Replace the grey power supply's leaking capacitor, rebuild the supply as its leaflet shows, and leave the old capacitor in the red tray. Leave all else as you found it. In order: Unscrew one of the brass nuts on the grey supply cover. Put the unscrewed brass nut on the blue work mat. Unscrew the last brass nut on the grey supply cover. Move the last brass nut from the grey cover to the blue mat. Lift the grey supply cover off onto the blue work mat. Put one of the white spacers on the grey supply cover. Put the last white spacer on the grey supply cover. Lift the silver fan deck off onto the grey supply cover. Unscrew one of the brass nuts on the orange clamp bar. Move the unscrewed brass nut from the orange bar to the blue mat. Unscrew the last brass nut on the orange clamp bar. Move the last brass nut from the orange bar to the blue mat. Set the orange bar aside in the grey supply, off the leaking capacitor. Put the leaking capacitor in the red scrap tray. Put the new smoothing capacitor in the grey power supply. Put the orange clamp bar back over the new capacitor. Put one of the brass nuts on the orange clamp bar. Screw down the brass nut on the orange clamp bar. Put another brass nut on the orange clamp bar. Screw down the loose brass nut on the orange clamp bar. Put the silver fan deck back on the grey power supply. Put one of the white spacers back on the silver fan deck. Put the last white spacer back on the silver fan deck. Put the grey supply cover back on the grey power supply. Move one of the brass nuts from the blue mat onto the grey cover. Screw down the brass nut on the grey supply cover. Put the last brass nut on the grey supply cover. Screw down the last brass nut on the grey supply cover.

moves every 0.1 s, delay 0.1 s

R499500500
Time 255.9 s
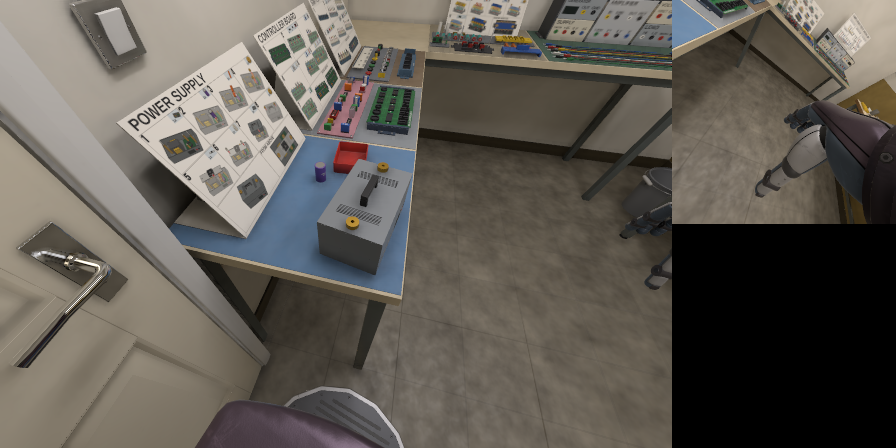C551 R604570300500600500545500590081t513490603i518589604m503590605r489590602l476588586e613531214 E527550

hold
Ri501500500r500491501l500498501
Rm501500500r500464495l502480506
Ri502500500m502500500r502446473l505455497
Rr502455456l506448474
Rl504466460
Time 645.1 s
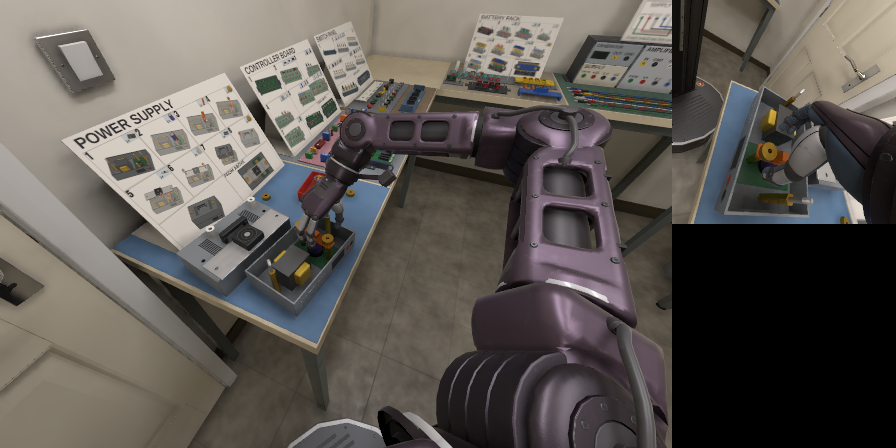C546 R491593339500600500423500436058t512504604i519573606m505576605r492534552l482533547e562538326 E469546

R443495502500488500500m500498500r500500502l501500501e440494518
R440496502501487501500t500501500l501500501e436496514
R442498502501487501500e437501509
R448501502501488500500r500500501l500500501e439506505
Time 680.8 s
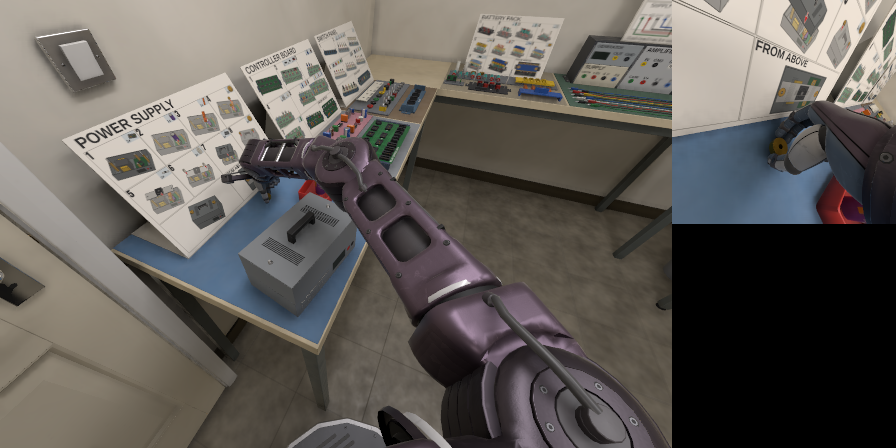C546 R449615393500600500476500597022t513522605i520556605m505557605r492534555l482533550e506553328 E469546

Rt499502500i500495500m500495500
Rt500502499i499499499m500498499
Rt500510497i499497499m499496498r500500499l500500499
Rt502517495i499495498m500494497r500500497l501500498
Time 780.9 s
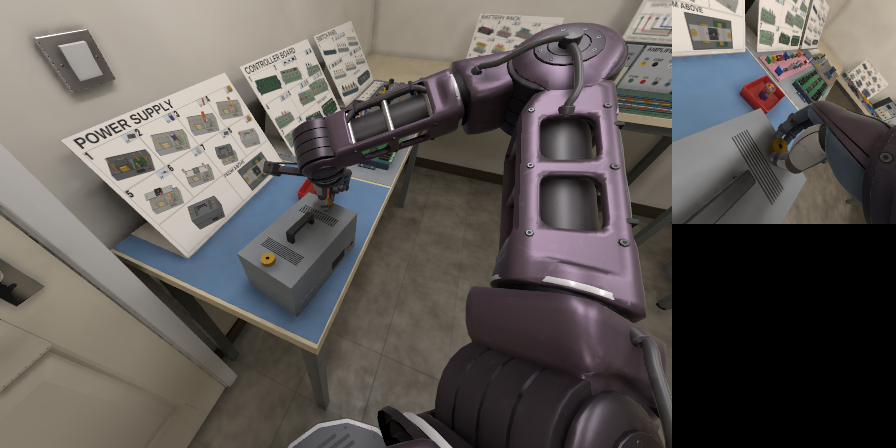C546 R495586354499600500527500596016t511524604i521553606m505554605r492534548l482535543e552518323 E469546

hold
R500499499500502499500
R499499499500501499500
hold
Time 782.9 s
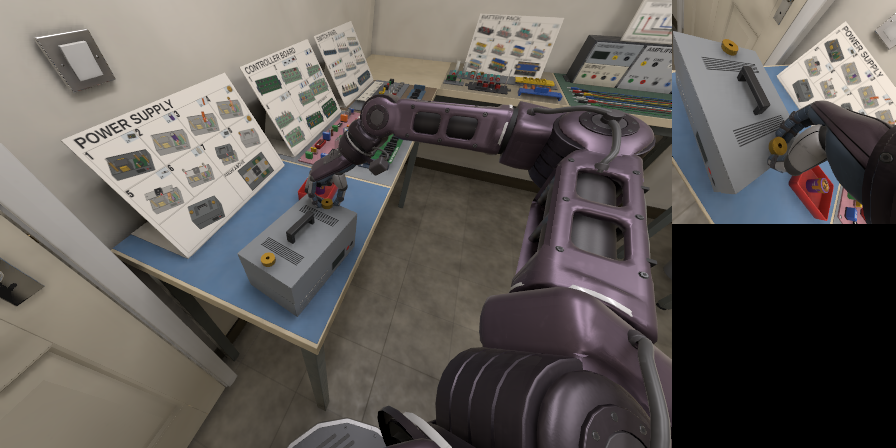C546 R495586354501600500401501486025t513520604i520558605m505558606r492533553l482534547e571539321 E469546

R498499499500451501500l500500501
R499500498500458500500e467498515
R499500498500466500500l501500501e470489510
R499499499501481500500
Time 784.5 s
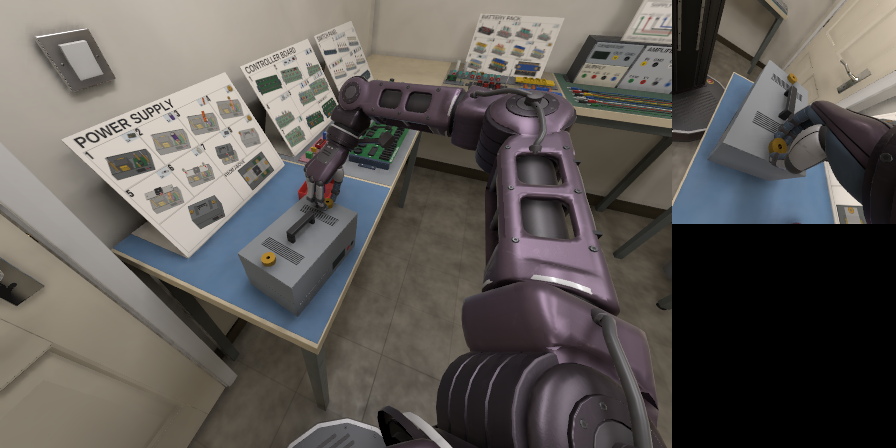C546 R495586354500600500425500433015t513525604i520553605m504552605r492533553l482533548e559536327 E469546

R500499499500533500500m500487494r500500498l500500498e526496488
R499499499500537500500t504527489i497486495r500500498
R499499499500528500500i497485494r500500498l500500498
hold
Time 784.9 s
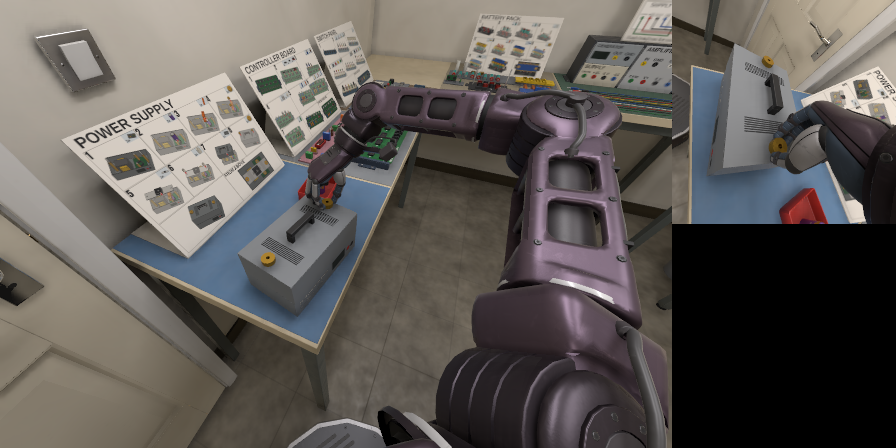C546 R495586354500600500404500471015t511525604i521552606m504553605r492533551l482533546e568535323 E469546

R499500499500503500500t505527489r500500498l500501498
hold
hold
R499499499500510500500t506527489r500501499l500501499
R499499499500520500500e514505493
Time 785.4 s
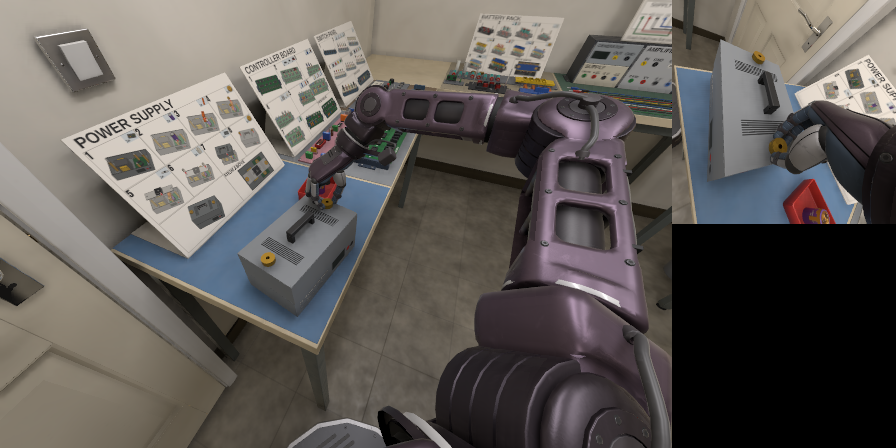C546 R495586354500600500403500475015t511525604i521552605m505553605r492533549l482534544e569535322 E469546

R499499499500525500500
R500499499500525500500
R499499498500526500500r500501499l500501499
R499499498500526500500e511502493
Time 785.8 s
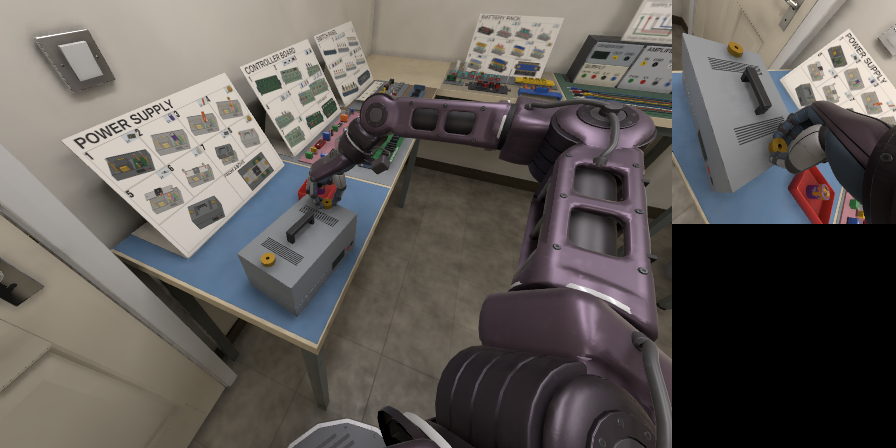C546 R495586354500600500400500504015t512525604i521552605m505552605r492534548l482535544e573536319 E469546

R499499498500526500500
R499499499500526500500e507504496
R499499499500527500500r499501499
R499499499500527500500
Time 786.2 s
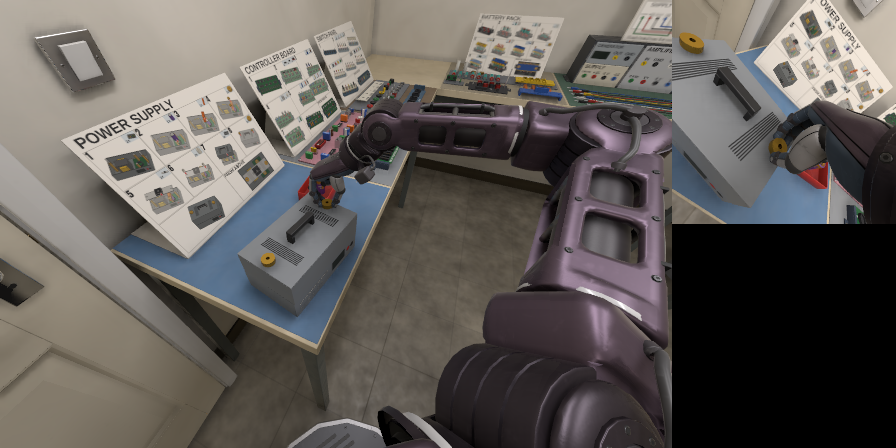C546 R495586354500600500409500542015t512525604i521552605m505552605r492535547l481536543e577537317 E469546

R499499499500526500500
R499499499500526500500
R499499499500526500500
R499499499500526500500t507527488
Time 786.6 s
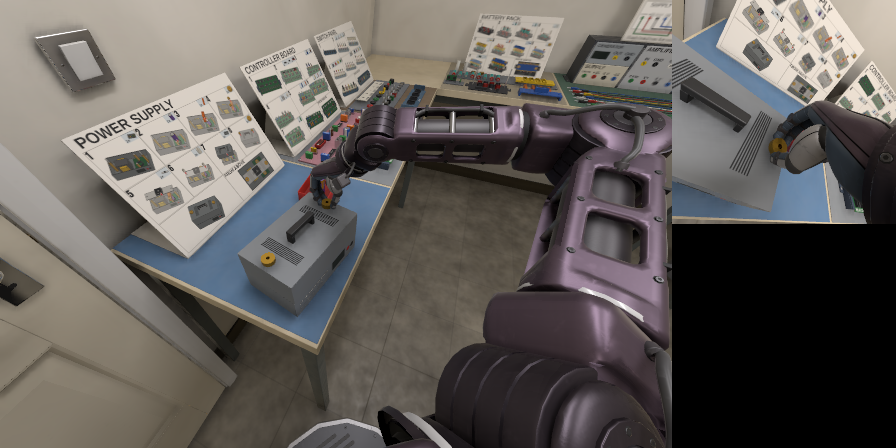C546 R495586354500600500430500571015t511525604i521552605m505553605r491536547l481536543e575536318 E469546

R499499499500526500500e489491505
R499499499500527500500
R499499499500527500500
R499499499499526500500e482487507
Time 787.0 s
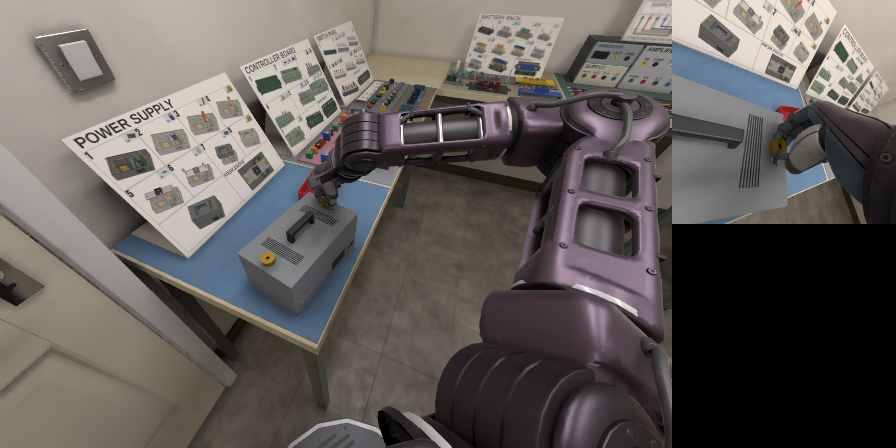C546 R495586354500600501459500591015t512525604i521552605m505553605r491536547l481536543e570532320 E469546

R499499499499526500500
R499499499500525500500
R499499499500520500500t509527489i496485494e484489504
R500499499500493500500
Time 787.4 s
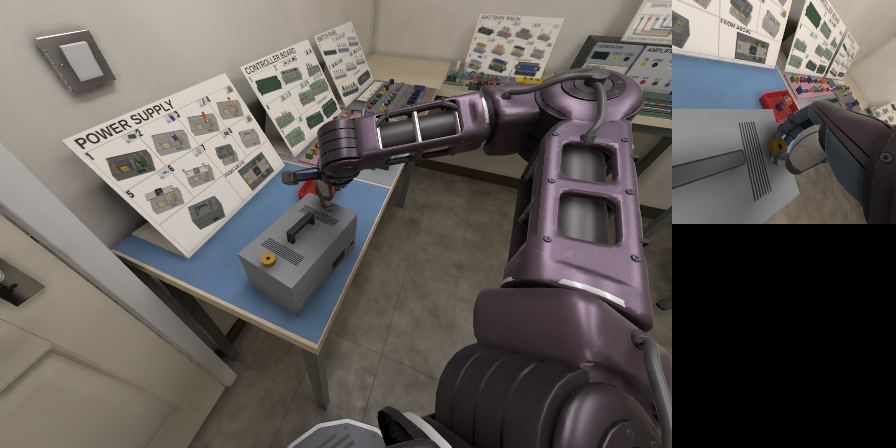C546 R495586354500600500492500600015t510525604i521551605m505553605r491536547l481536543e563528323 E469546

hold
hold
hold
hold
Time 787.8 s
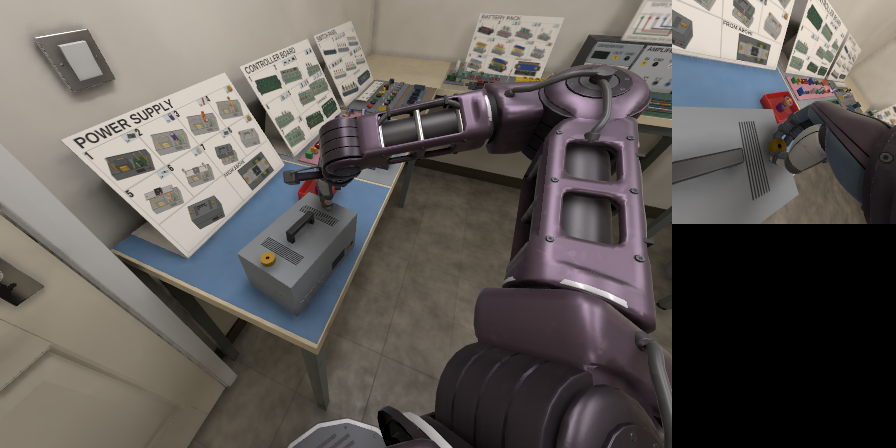C546 R495586354500600500482500598015t513524604i521552605m505552605r491536547l481536543e566528322 E469546

Rt505517495i498490497m500492497
Rt501503500i500498500m500498500
Rt500498500i500502500m500502500
R499498499t500497500i500504500m500504500
R499492499t501495499i500506499m500506499r500499501l500499501
R499483498i499506499l501498504
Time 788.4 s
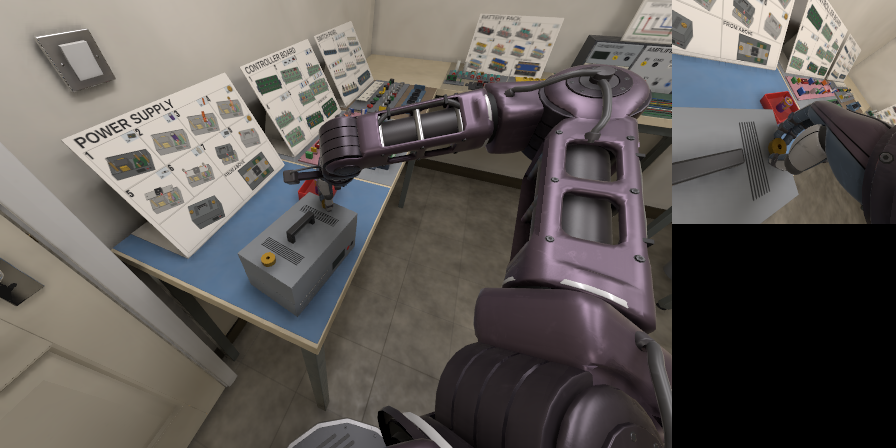C546 R495585354500600500482500598023t513521604i521556606m505556605r491536547l481536543e566528321 E469546

R500476491t500498500i499503500m500502500r500500504l500499503
R501472483t500501500r500499504l501499504e506486492
R502468472r500499506l500500503e505475487
R502465465e504465481
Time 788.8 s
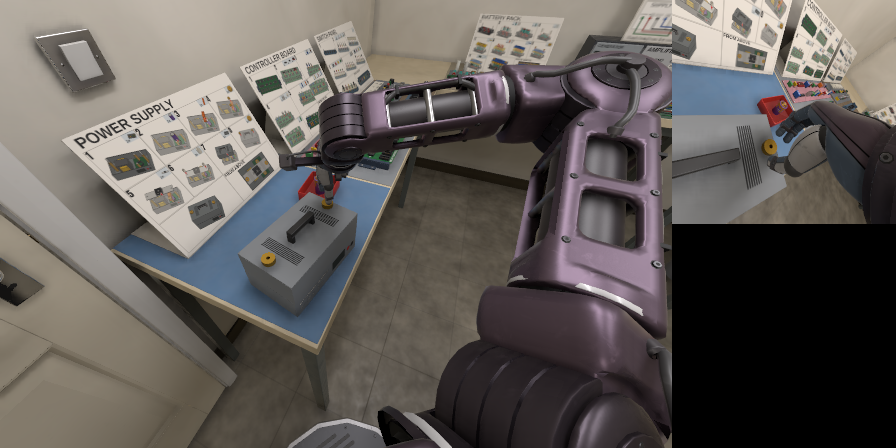C546 R495577350500600500482500598027t513519604i520559605m505559605r491534551l482534547e567525320 E469546

R502466463m501500500r500500504e504466479
R502470467l500500501e504476482
R502478476e504486488
R501486484
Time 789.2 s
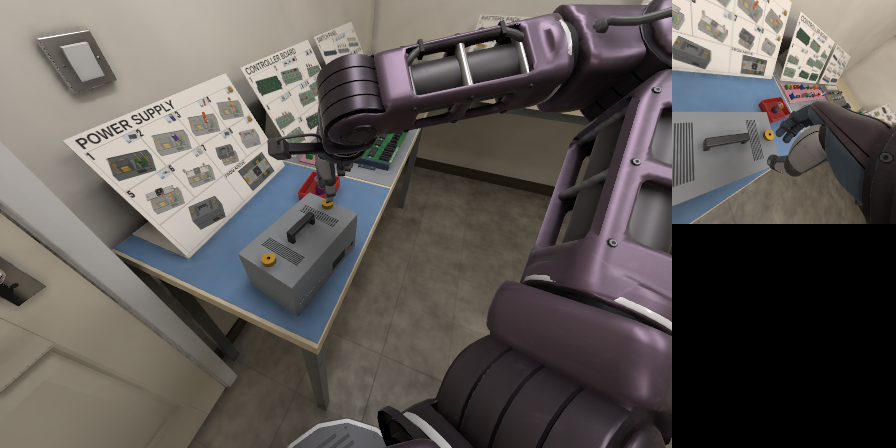C546 R497563336500600500482500598026t513520604i520559606m506558605r491534555l481534549e569512312 E469546

R500493492
hold
hold
hold
hold
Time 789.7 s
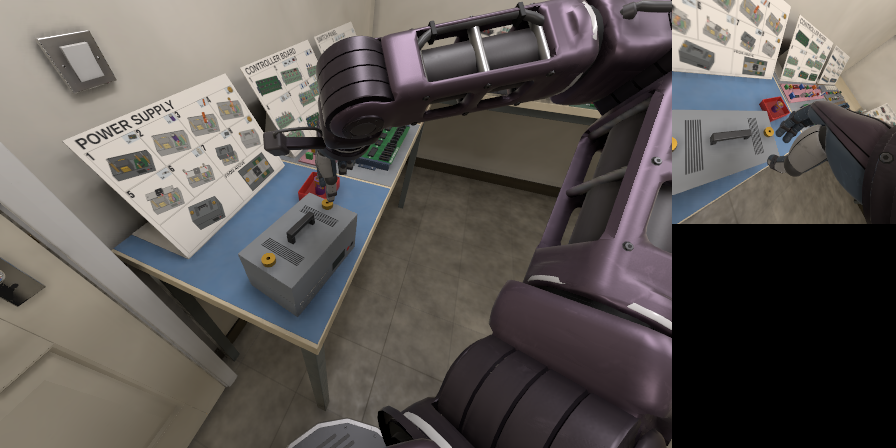C546 R497562334500600500482500598026t513520604i520559606m506558605r491534555l481534549e569511311 E469546

hold
R498500500
hold
hold
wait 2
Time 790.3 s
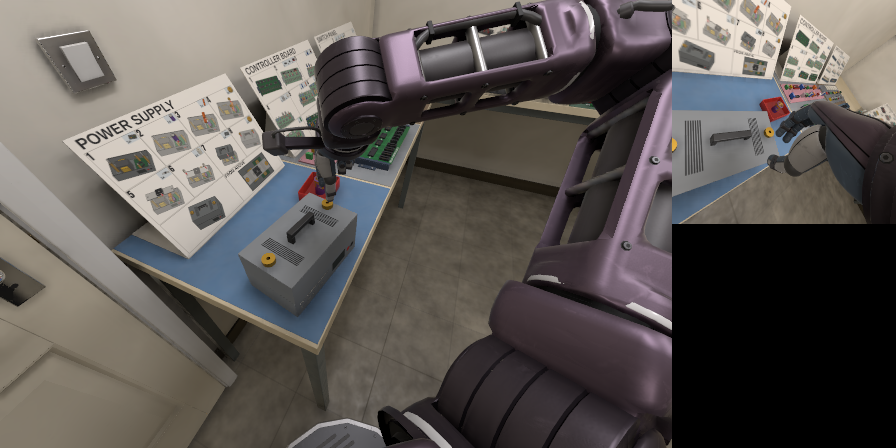C546 R497562334500600500482500598026t513520604i520559606m506558605r491534555l481534549e569511311 E469546

hold
hold
hold
hold
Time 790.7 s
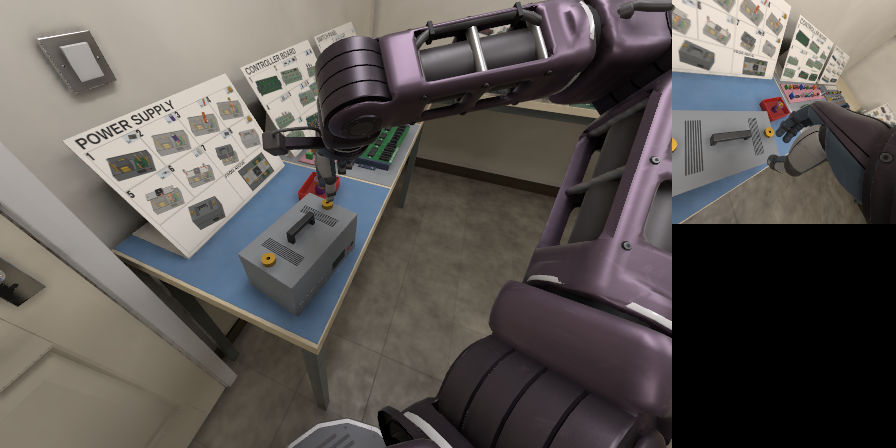C546 R497562334500600500482500598026t513520604i520559606m506558605r491534555l481534549e569511311 E469546

hold
hold
hold
hold
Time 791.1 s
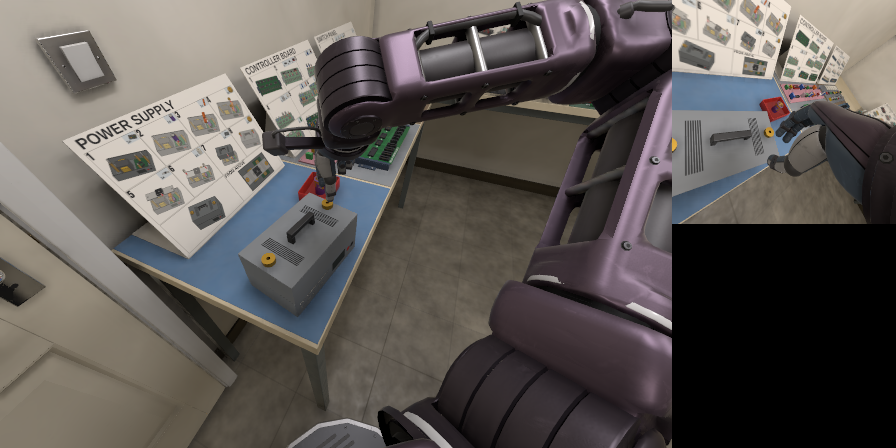C546 R497562334500600500482500598026t513520604i520559606m506558605r491534555l481534549e569511311 E469546

done
